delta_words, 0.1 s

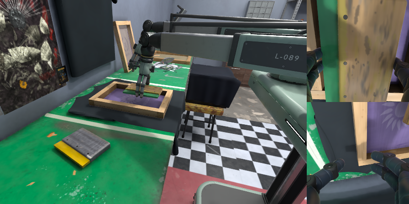R -107 273 956, -36 93 -4, -27 -14 -95, 43, tips 0 -31 146, 12 30 147, -12 30 147. L -36 330 762, -8 100 2, 27 0 96, 109, tips 0 64 147, 12 -63 147, -12 -63 147. Camera 414, 2 47 89, 100 -4 0

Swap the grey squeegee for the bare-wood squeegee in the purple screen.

R right 0 open 1t500500500i500500500m500500500 L left 1 down 40 away 13 tipaway 0 close 15t500473502i500521502m500522502
